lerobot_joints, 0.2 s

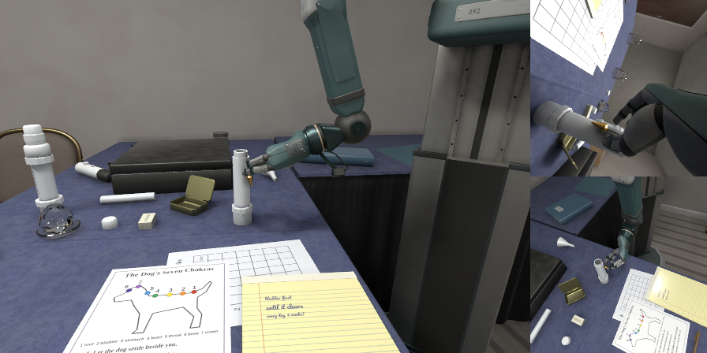R joints 48 85 114 -89 -70, 357 -372 141, 3 -89 -46, 100 1 5, 13, tips 15 27 124, 15 66 126, 6 44 73. Torso joints 875. Camera 837 62 335, -73 -61 -31, -64 77 0
{"j1.pos": 48.2, "j2.pos": 84.5, "j3.pos": 114.1, "j4.pos": -88.8, "j5.pos": -70.1, "grip.pos": 14, "thumb_x.pos": 15.3, "thumb_y.pos": 26.9, "thumb_z.pos": 124.4, "index_x.pos": 15.1, "index_y.pos": 66.3, "index_z.pos": 125.7, "middle_x.pos": 6.5, "middle_y.pos": 43.9, "middle_z.pos": 72.9, "t1.pos": 875.2}

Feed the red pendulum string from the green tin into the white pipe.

{"j1.pos": 48.1, "j2.pos": 84.5, "j3.pos": 114.0, "j4.pos": -88.8, "j5.pos": -70.1, "grip.pos": 14, "thumb_x.pos": 15.4, "thumb_y.pos": 26.3, "thumb_z.pos": 124.5, "index_x.pos": 15.2, "index_y.pos": 65.7, "index_z.pos": 125.8, "middle_x.pos": 6.4, "middle_y.pos": 43.9, "middle_z.pos": 73.1, "t1.pos": 875.2}
